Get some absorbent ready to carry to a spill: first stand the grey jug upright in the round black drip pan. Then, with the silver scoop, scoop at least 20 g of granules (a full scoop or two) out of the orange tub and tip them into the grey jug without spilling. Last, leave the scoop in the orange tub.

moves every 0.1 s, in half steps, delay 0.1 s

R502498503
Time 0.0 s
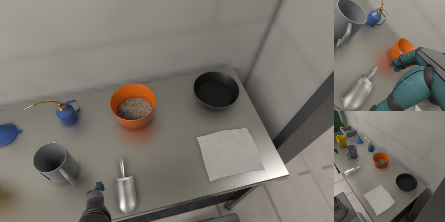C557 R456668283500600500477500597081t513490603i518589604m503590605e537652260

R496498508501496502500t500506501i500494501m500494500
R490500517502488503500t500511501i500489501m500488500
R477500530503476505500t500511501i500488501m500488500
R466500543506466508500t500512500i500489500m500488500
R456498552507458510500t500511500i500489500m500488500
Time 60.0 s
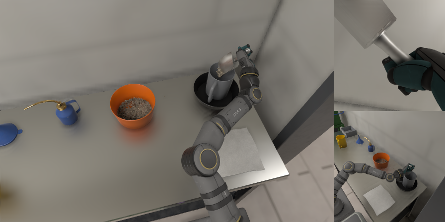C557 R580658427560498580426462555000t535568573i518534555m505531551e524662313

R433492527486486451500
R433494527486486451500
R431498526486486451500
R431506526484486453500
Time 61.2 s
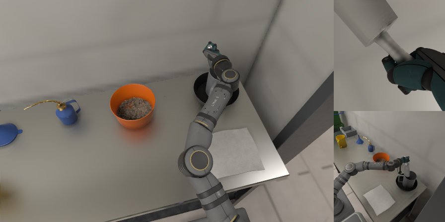C557 R549662438534481592415535539000t536568573i518534555m505532552e522669315

R489502502
hold
hold
hold
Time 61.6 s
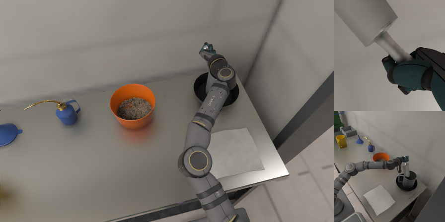C557 R547662439532481593416540537000t536568573i518534555m505532552e521670315

hold
hold
hold
hold
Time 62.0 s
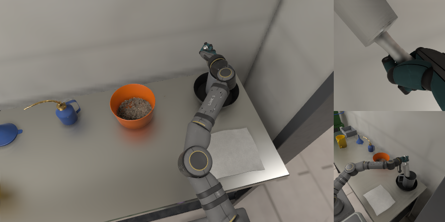C557 R547662439532481593416540537000t536568573i518534555m505532552e521670315

hold
hold
hold
R513490501500500507500
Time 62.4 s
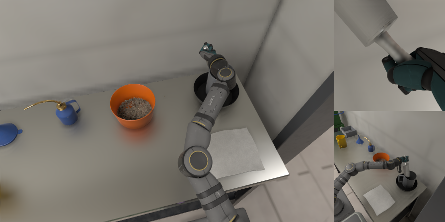C557 R547662439532481593416540537000t536568573i518534555m505532552e521670315

R527480503499502516500
R545466505497506527500
R559456508495508535500
R569446508495510542500
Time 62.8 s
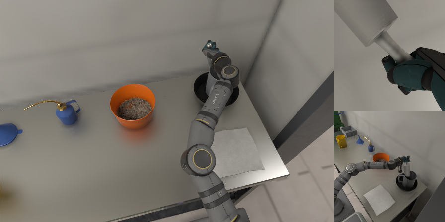C557 R551660439535485592414533538000t536568573i518534555m505532552e524668315

R574442509496512547500
R579438509497512548500
R576442508495512549500
R564454505495510549500
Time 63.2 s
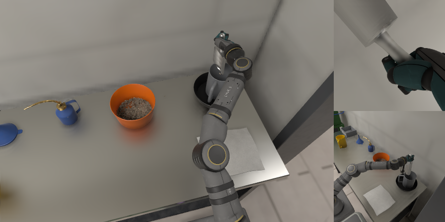C557 R562651441543497590411512543000t536568573i518534555m505532552e533663317

R546470500495510549500
R523490491496512551500
R505506487496512551500
R493518483496512551500e464488483
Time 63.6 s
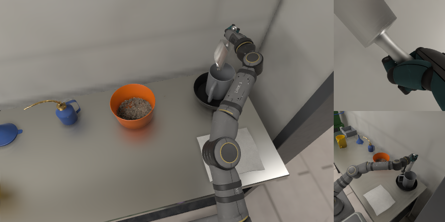C557 R570648441547511587413489548000t536568573i518534555m505532552e540660318

R489524481495512549500e459490482
R480528478495512549500e455488477
R469532476496512547500
R440538469495510542500
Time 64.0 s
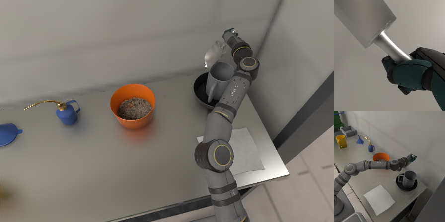C557 R568652438548526584422468554000t536568573i518534555m505532552e534658315

R407542464495508535500
R383544461497506527500
R371544460496506519500e412500439
R366544461497504517500
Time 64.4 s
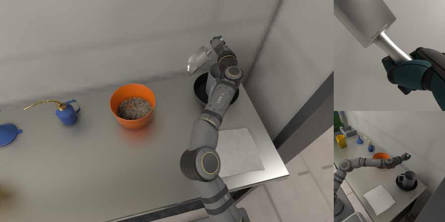C557 R551659432545536581432454558000t536568573i518534555m505532552e520655306

R365544459497504514500
R365544459497504514500
R365542459497504514500
R365542459497504514500
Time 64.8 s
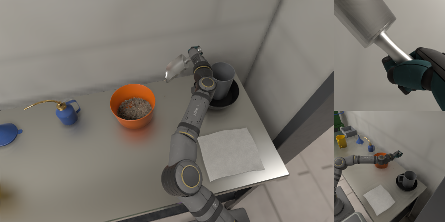C557 R533665426544540580437451559000t536568573i518534555m505532552e511657299

R366542461499504516500
R370542463497504514500
R380538466499504513500
R400532472498502511500
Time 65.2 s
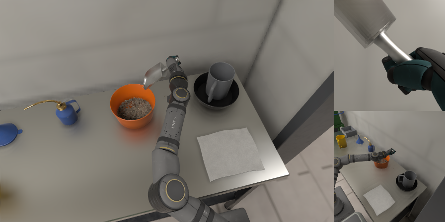C557 R509673420543544579442446561000t536568573i518534555m505532552e500663289

R424524477498502508500
R454514486
hold
R493502497
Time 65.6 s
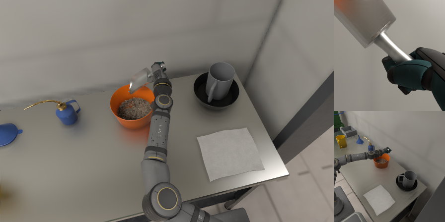C557 R500676417542546578445445562000t536568573i518534555m505532552e497666286

hold
hold
hold
hold
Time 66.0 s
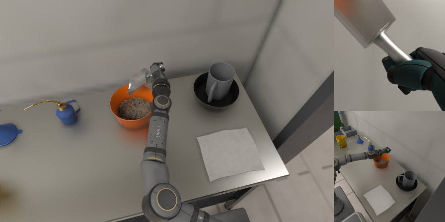C557 R499676417542546578445445562000t536568573i518534555m505532552e497666286

Rt496501499i499501498m499503502
Rt499502498i499502498m498504504
Ri499503496m498506504
Rt500502499m499505503
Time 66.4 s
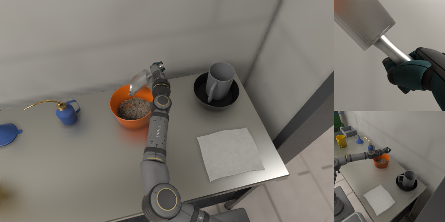C557 R499676417542546578445445562000t535569573i516535555m504534555e497666286

Rm500503500
Rt499501499i502502495m501500497
Rt496500499i503502495m502497493
Rt497498500i504502495m503497494
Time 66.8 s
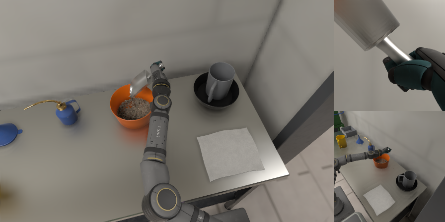C557 R499676417542546578445445562000t534569572i517535554m504535555e497666286

Rt498500499i504502495m503497494
Rt500501499m503498494
hold
hold
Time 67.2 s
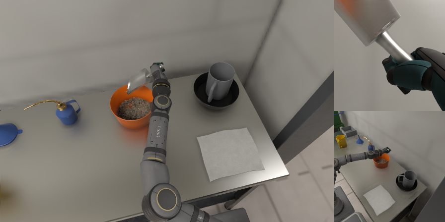C557 R499676417542546578445445562000t534567573i519534553m507532551e497666286

hold
hold
Re503492501
Re506484501
Re508480502
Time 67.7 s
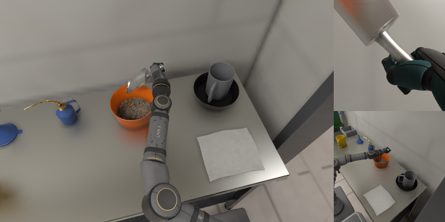C557 R499676417542546578445445562000t535567573i519534553m508531550e497666286

Re510478500
Re511478502
Re511478502
Re512476504
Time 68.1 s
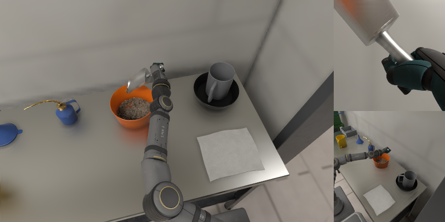C557 R499676417542546578445444562000t535567573i519534553m508531550e499662286

Re515472504
Re518468505
Re523464506
Re530458508
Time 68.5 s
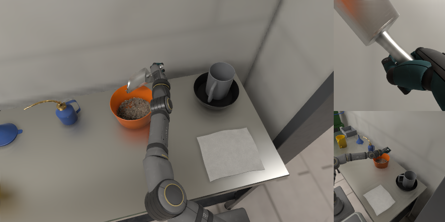C557 R499676417542546578445444562000t535567573i519534553m508531550e500659286

Re538452513
R503498501e547446516
Re555444520
R500502500e551454521
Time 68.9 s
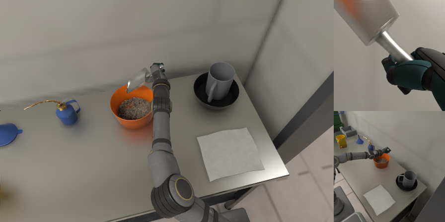C557 R499677417542546578445444562000t535567573i519534553m508531550e505653288

R496512501500504493500e526482516
R491528504499508484500e495514513
R483548507498512472500e471546515
R480562509497516463500
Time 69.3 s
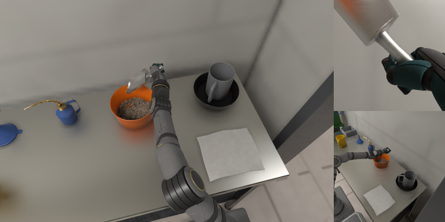C557 R499678417545545578444446563000t535567573i519534553m508531550e510648290

R478572510497518461500
R482576510498514462500
R488578511505504472500
R494576509512492482500
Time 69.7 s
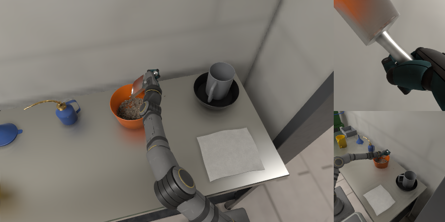C557 R496688418559535573440458569000t535567573i519534553m508531550e506658294

R496568508519482492500
R496560505519478499500e472564498
R493544500522476507500e479552498
R491532497524478513500
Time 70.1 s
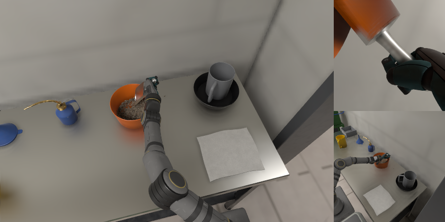C557 R494700420556524579433457560000t535567573i519534553m508531550e500670295

R485522493525478519500
R481520486524480520500
R470518477522484519500
R456514465520488515500
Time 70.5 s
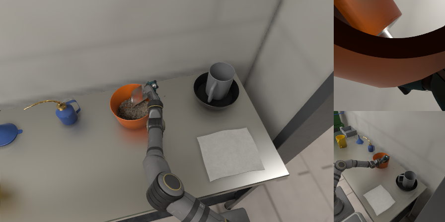C557 R491703419544518588431444546000t535567573i519534553m508531550e499675295

R448508456512490511500
R447508451503490508500
R463510453491488508500
R482516459482488512500
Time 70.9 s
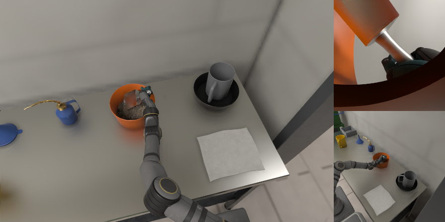C557 R484705413539514591432438539000t535567573i519534553m508531550e497676292

R503520469474494515500
R512524479467500515500
R516524489465508512500
R518522495464510511500t500503498i497501500m495505506
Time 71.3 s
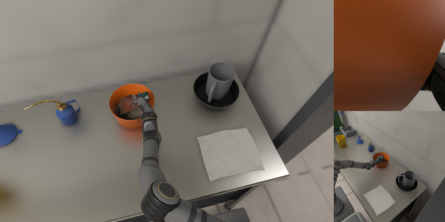C557 R483708408534527590435438543000t535567573i519535553m508531550e496670287

R518520498464512511500i497502500m495505505
R519518499465512512500m496506504
R517516500464512515500i498503498m498508504
R517514503466512518500t499501499i499503495m499507501
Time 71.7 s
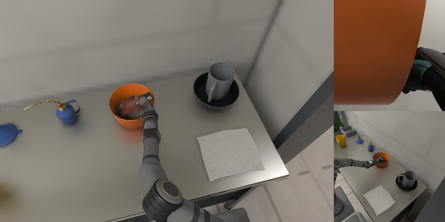C557 R485712407537545581442443558000t535569572i516535556m503534555e498665287

R518514505468510520500i500502494m500505499
R518510505473508524500
R516504506478504528500
R515500507487502533500
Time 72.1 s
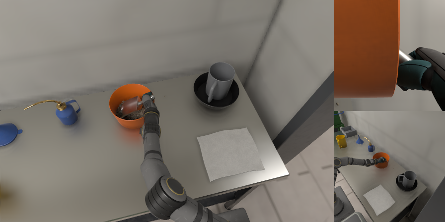C557 R488716407535563569452449571000t535570571i516535554m503538558e501660289

R513498505495502535500
R512498504502502538500
R510500500503506539500
R511502498502510538500
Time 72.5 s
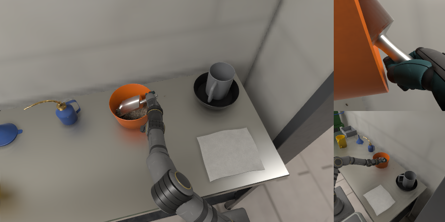C557 R489716408525570566462444574000t534570571i516535554m503538558e505657291

R511500498500512539500
R509496496499514537500
R514488495499512537500
R515482494499512537500
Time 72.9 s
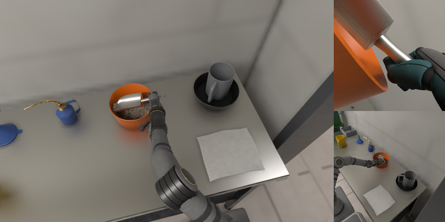C557 R490716407514574566478437575000t534570571i516535554m503538558e507655293

R517476496499512537500
R515474494500512539500
R518474495500510539500
R518474495499510537500
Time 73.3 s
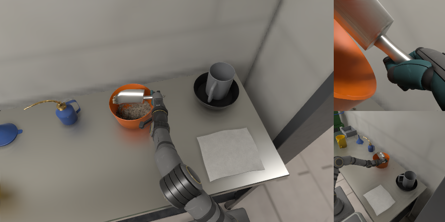C557 R492713406504576565495435576000t534570571i516535554m503538558e510651293

R515478494500508532500
R511484495500506524500
R508490497499504516500
hold
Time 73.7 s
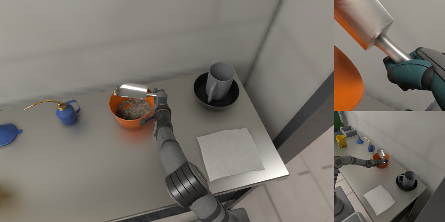C557 R494710406493575565510435576000t534570571i516535554m503538558e513647293

hold
hold
hold
hold
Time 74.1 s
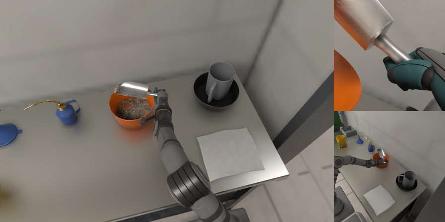C557 R494710405491576565513436576000t534570571i516535554m503538558e514647293

hold
hold
hold
hold
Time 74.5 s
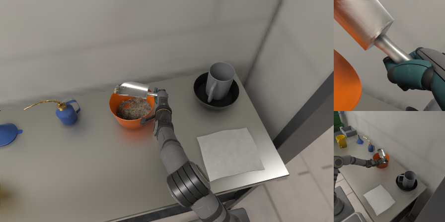C557 R494710405491576565513436576000t534570571i516535554m503538558e514647293

hold
hold
hold
hold
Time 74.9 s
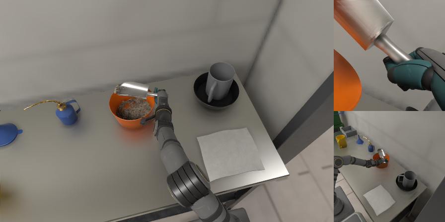C557 R494710405491576565513436576000t534570571i516535554m503538558e514647293

hold
hold
hold
hold
hold
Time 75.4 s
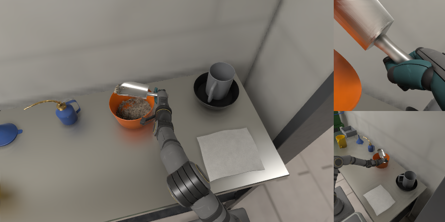C557 R494710405491576565513436576000t534570571i516535554m503538558e514647293

hold
R514498500504504502500
R527498501509506506500
R549498500514512510500
R569496501519516514500
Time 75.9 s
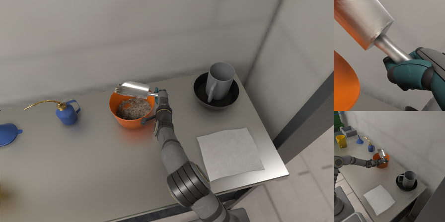C557 R496709405492574567515435574000t534570571i516535554m503538558e514647293

R596496502522522514500
R619496500522526514500
R636496501517530507500e509500513
R646496501511530505500
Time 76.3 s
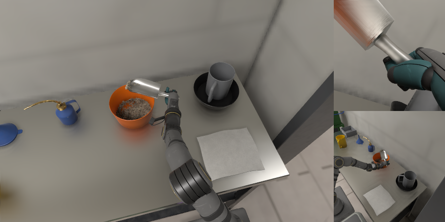C557 R511709406495565575528428564000t534570571i516535554m503538558e516646295

R651498500506530501500
R654498501503530501500
R655498500502532499500
R655496500502532499500
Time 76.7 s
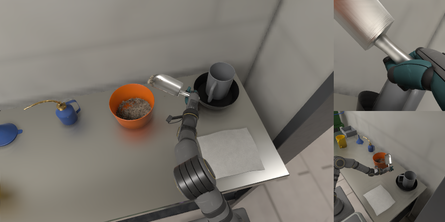C557 R531708406505563578537427557000t534570571i516535554m503538558e518646297

R653496499502530499500
R653496499501530497500
R653498499501530497500
R654498501501530497500
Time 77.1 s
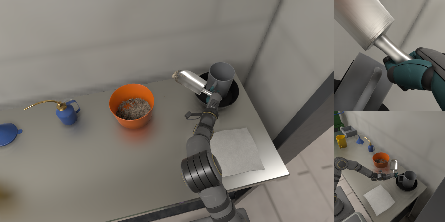C557 R555708406518562577545426549000t534570571i516535554m503538558e523646301

R654496501502530499500
R653496499502530499500
R648488500503532491500e525530536
R640478498502530482500e519534535
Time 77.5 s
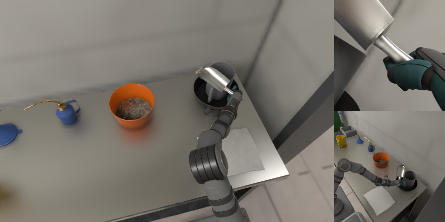C557 R579708406531561573551425541000t534570571i516535554m503538558e528648306

R613464502500524468500
R582450506497514461500
R547438511493504454500
R521432517490496451500
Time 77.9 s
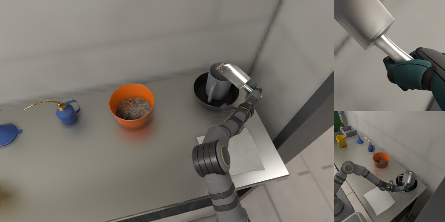C557 R599703406548556568546418535000t534570571i516535554m503538558e531653311

R506430520488490450500
R500428522488488450500
R498428521486486451500
R498430521486486451500
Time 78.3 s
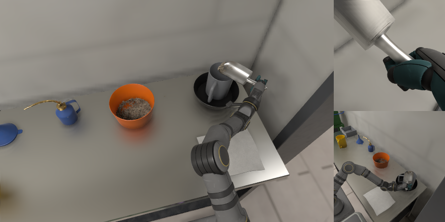C557 R602692409559545566522411541000t534570571i516534554m503538558e530654312

R498430521486486451500
R499430523486486451500
R499430523486486451500
R496430522486488451500
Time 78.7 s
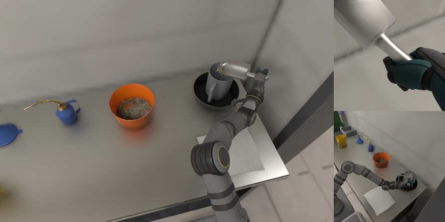C557 R601680413566533568492414550000t534570571i516534553m503538558e531653311

R487436524486488451500
R474444525486486451500
R462450529486486451500
R454454529486486451500
